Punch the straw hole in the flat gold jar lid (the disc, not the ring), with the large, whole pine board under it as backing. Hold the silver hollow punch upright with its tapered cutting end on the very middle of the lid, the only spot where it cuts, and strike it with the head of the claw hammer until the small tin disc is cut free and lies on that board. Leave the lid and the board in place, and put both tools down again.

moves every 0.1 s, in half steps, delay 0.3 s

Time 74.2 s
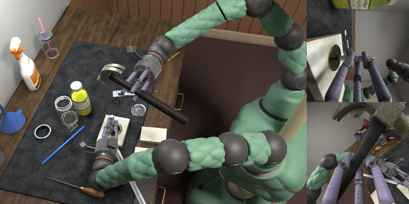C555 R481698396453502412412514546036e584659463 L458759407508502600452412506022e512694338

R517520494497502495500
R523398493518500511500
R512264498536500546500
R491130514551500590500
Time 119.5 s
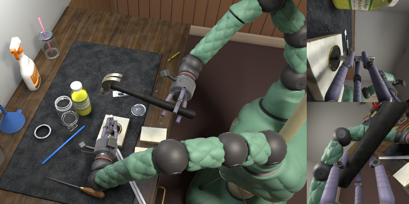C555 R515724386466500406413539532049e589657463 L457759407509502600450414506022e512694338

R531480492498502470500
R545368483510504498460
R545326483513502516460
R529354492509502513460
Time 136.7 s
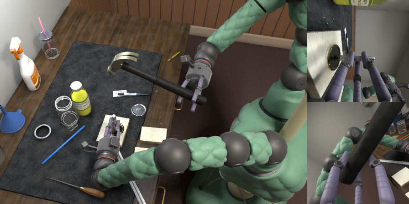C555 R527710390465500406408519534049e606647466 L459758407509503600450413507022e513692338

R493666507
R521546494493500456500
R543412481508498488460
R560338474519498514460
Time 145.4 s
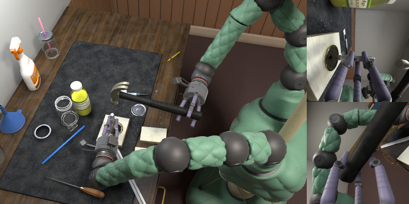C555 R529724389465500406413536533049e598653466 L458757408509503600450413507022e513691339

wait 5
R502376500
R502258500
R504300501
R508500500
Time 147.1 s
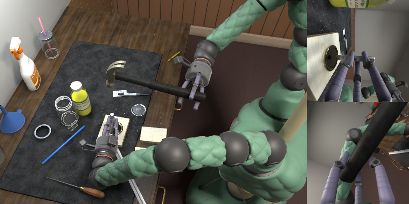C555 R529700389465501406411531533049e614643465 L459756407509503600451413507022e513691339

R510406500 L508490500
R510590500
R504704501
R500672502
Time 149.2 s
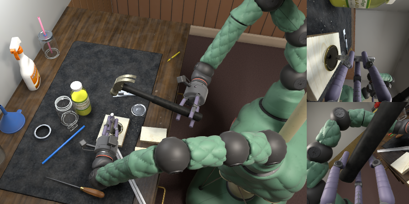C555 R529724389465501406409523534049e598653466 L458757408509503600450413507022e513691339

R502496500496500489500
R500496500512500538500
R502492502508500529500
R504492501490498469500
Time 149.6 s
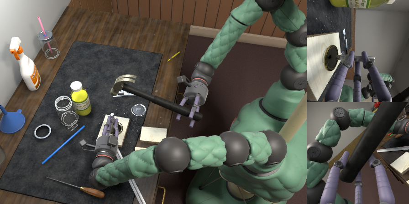C555 R529724389465501406409523534049e598653466 L458757408509503600450413507022e513691339

R504498501480500441500
hold
hold
R504492501500500510500
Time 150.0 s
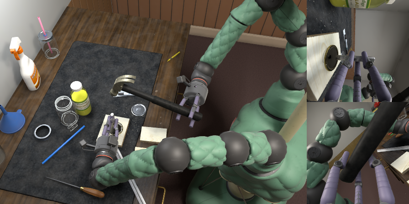C555 R529724389466502406411530533049e598653466 L458757408509503600450413507022e513691339

hold
hold
hold
hold
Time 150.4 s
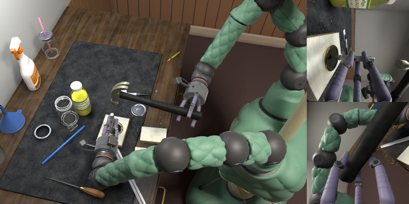C555 R529724389465500406412535533049e598653466 L458757408509503600450413507022e513691339

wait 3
R502398500519500555500
R502332500532500585500
R502408502516500550500
R508542500495500487500
R502534502493500487500
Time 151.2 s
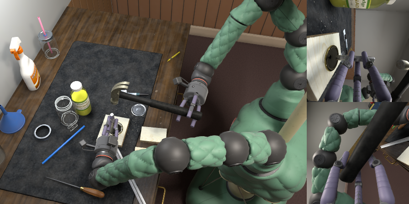C555 R529718389465500406410526534049e606648466 L458757408509503600450414507022e513691339

R498438500510500531500
R502456502508500529500e516482501
R510552500495500485500 L508490500
R506536501496500489500
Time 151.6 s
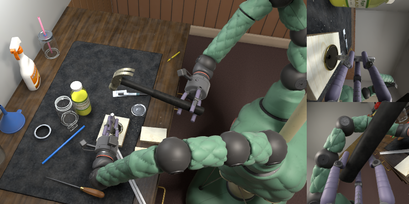C555 R529715389465500406409522534049e607648466 L458757408509503600450414507022e513692339

R498438500510500531500
R502456502510500529500 L504494499
R510570500491500477500
R508634500478500441500 L502496500
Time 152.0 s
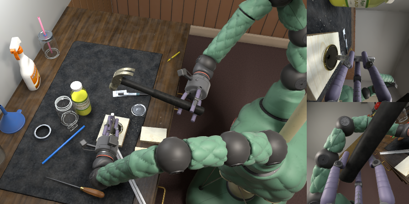C555 R529715389465500406409522534049e606647466 L458757408509503600450414507022e513692339

R498600502
L500496502
R508500500
hold
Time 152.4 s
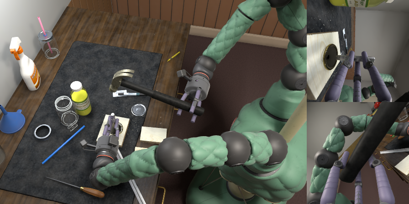C555 R529722389465500406412533533049e598652466 L458757408509503600450414507022e513692339

R504496499
hold
hold
hold
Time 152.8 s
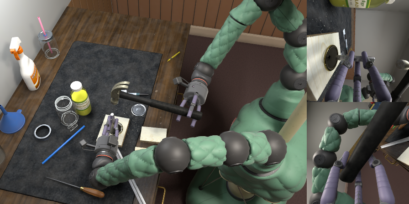C555 R529724389465500406412535533049e597653467 L458756408509503600450413507022e513691339

hold
hold
R500390502518500547500
R500290500532500585500
R502342502524500569500
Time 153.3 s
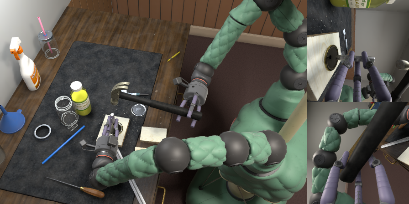C555 R529724389465500406412535532049e597653467 L458757408509503600450413507022e513691339

R508522500500500502500
R504614501484502462500
R498510502495500497500
R502380500516500550500
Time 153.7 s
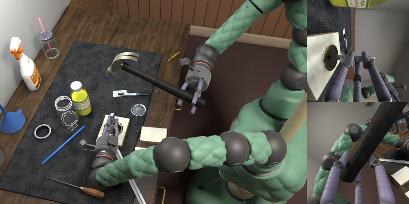C555 R529704389466501406406504534050e612644465 L459756407509503600451413507022e513691339

R508438500513500534500
R512592500491500475500
R502590502488500470500 L500500500
R496444503507500523500
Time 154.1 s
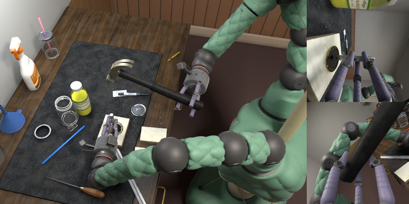C555 R529701389466500406406502534050e614644465 L458756408509503600451413507022e513691339

R502380502519500553500
R512498500505500513500
R510648500482502451500
R500668502475502438500 L498502502
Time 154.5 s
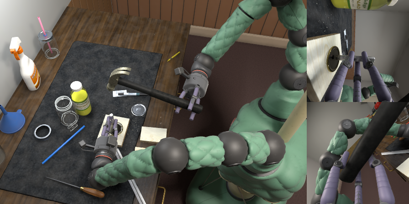C555 R528703389466500406406507534049e612644465 L458757408509503600450414507022e513691339

R500598502485500464500
L504492501
hold
hold
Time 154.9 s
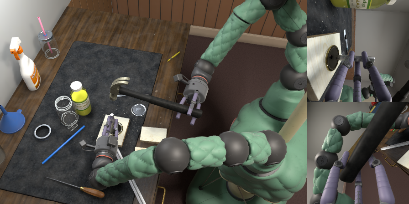C555 R528723389465499406413537533049e598653466 L457757408509503600450414507022e513692339

hold
hold
R504494499504500509500
hold
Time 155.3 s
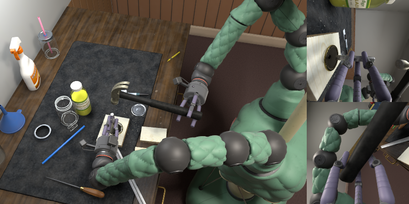C555 R529724389465500406412536533049e598653466 L458757408509503600450413507022e513691339

hold
R502494502
hold
R506462509498496519500
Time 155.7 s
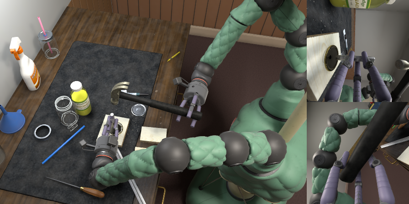C555 R529724389465501406412535533049e598653466 L458757408509503600450413507022e513691339

R517336535486486560500
R527262552478480584500
R512406520494494540500e526478509
R498580482511508482500
R500534492500502490500
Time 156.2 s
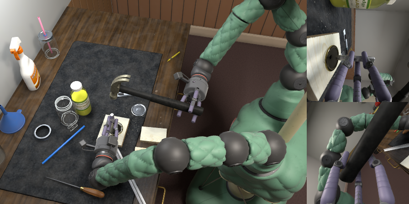C555 R530706393472488405405519526049e605649468 L458757408509503600450413507022e513691339

R514402520490490533500
R506454511501498526500
R500588482515510485500
R502536491502502491500
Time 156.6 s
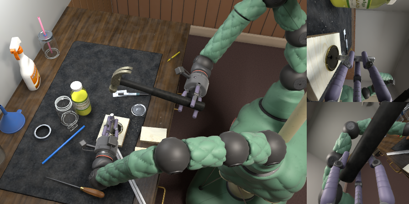C555 R530705393472486405405521525049e605648468 L457757407509503600450414507022e513692339

R512404518490490531500
R506456509503498524500
R497622474519512474500
R490694459519516443500
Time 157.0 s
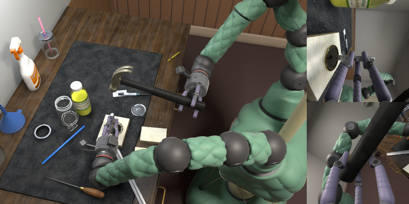C555 R530705393472486405405521525049e605649468 L458757408509503600450414507022e513691339

R490636471512510459500
hold
R506506499
hold
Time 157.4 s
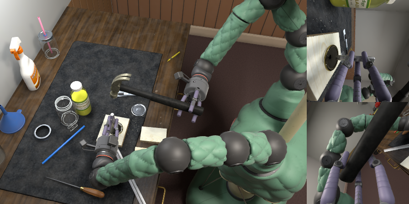C555 R529723389466498406412536531049e598653467 L458757408509503600450414507022e513691339

hold
R496494501503498505500 L502498500
R492490502500500502500 L502500500
R484488503498500498500 L504502501
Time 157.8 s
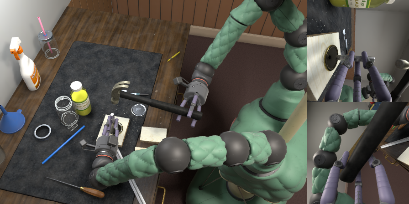C555 R529724389465500406412535533049e598653466 L458757408509503600450413507022e513691339

R480486502497502496500 L502506502
R478486502497500495500 L502506502
R480484502497500496500 L502508500
R486486501498500500500
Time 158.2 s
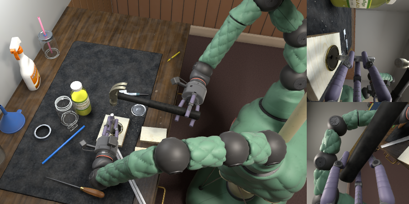C555 R527723389465500406414540532049e597653466 L458758408509503600450413507022e513692339

L504502501
hold
hold
R503486505500498512500
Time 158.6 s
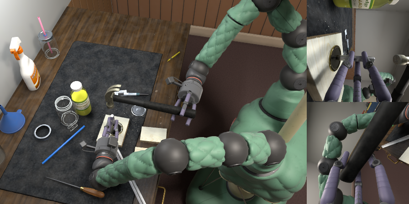C555 R524722389465500406417546531049e596653466 L458759408509503600450413507022e512693339

R510436520497492533500
R520382537491484559500
R526350546488480574500
R528352545488480572500
R524382536489484555500
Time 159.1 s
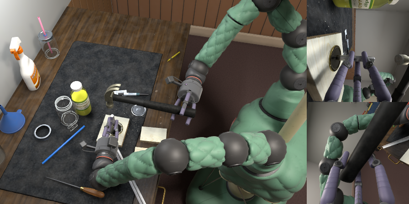C555 R524718390468496405414542528049e598652467 L458759408509503600450413507022e512693339

R515438522
R493590483504510481500
R470750445518528427500
R461858418525538389500e344610466
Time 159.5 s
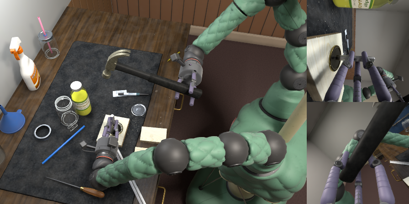C555 R528696397482481403402511516049e604649470 L458759408509503600451413507022e512693339

R464888411529538380500e328636445
R491744445523524430500e392586461
R525530495505500487500
R557374529486478501460
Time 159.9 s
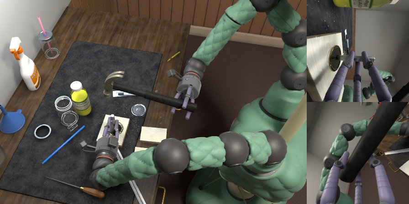C555 R522733389464498407418548531049e584663465 L458759408509503600450413507022e512693339

R551332532481474516460
R533384522485484507460
R514454507493494504490
R505480503496498503490
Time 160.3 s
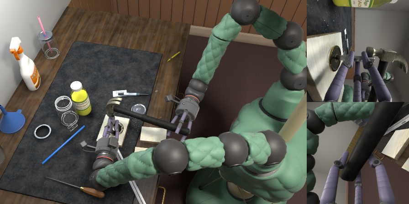C555 R524738388462502407417544535050e588659467 L458759408509502600450413506022e512693339

R502488502499500504490
R502490502
hold
hold
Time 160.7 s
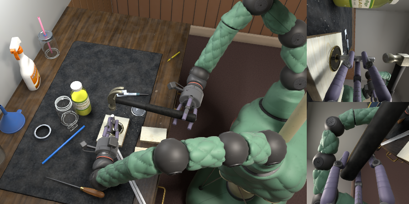C555 R526729389467498406416546528050e591657467 L458759408509502600450414507022e512693339

hold
R500488498 L502494500
R499484494504500507500 L502490500
R498478490504502507500 L504488499
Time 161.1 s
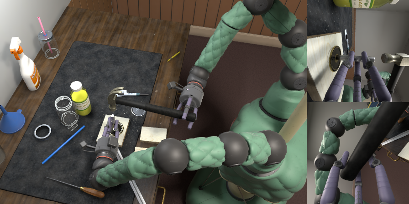C555 R526729390467498406416547528050e591657467 L458759408509503600450414507022e512693339

R500474488506502509500 L506486501
R500472488 L508492500
R500472488 L506498501
R498474490506502507500 L504504501
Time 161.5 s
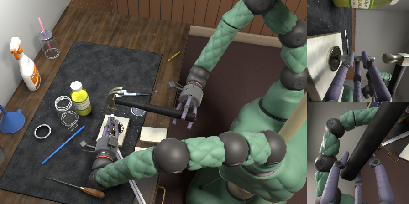C555 R526727388466498406417548529050e592656466 L458758408509503600450413507022e513692339

R498476490 L504506501
hold
hold
R502492500
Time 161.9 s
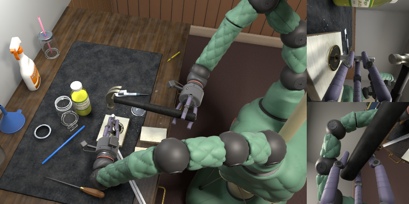C555 R525723386465500406418548531050e595653465 L459759408509503600450413507022e513692339

hold
hold
R511438516495492536500
R520384531490486561500
R524348540485484578500
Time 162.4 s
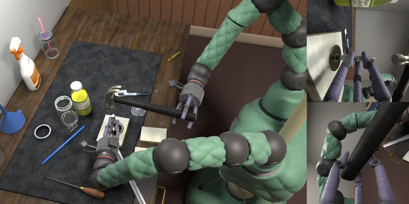C555 R525722386465500406418548531050e595652464 L459759408509503600451413507022e513693338

R526352540487486576500
R522386530487488558500
R514440518493492534500 L502500500
R493590487506506480500
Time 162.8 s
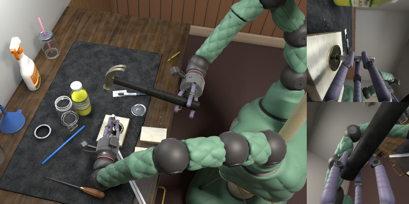C555 R528703391475484405404520522050e601650467 L459759408509503600451413507022e513693338

R473744457521520424500
R464854434530530386500
R465882429534532377500
R481710465525518440500
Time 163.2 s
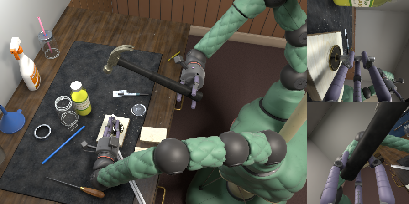C555 R527710390473485405405523523050e597652467 L459759408509503600451413507022e513693338

R495474517500498502460
R509340543483484536460
R508344539485486536460
R506412519493492524490 L502500502
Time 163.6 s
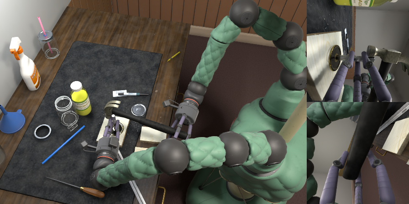C555 R521749383461509408424553537053e581666463 L459759408510502600450414507022e513693339

R503466505498498511490
R502484502500500508490
hold
R502494502
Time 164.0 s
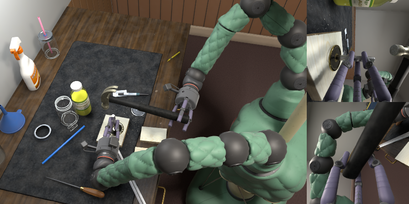C555 R522730388466498406416546529048e589659466 L459759408509502600450414507022e513693338

hold
hold
R506480509502504502500 L506500501499500506500
R510464520505510497500 L508498500500500512500
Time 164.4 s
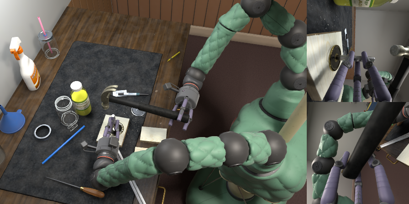C555 R522729388466497406416547529048e589659466 L459759408509503600450414507022e513693338

R517440535506518491500 L510498500501500516500
R524424546507522486500 L510498500501500514500
R523416554506522478500 L504498501499500504500
R519414562503522475500 L498496502498500492500
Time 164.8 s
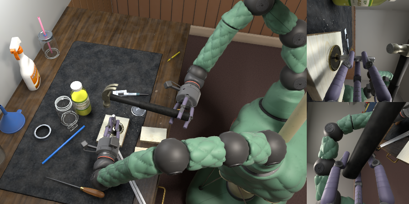C555 R523725391461500408421552533048e595654467 L459759408509502600454411506022e513692338

R501420573497520474500 L496488501497500486500
R483424585491520475500 L496478501500500488500
R470430594485520475500 L498470500
R461432600483520475500 L500472502
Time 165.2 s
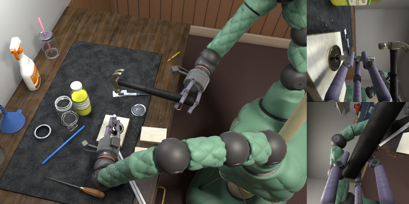C555 R526713401450509414438566542048e615644469 L459759408509503600453412507022e513692338

R461432600481520475500 L502478502
R459434600481520475500
R459436600481520475500
R457442602481520475500
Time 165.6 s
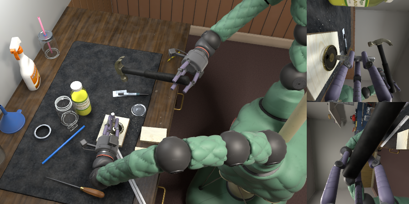C555 R520703416443510418458582539048e623642473 L459755408509503600451413507022e514690338

R456452605479518476500
R454466607477518476500
R453478610475516477500
R451486610473516477500
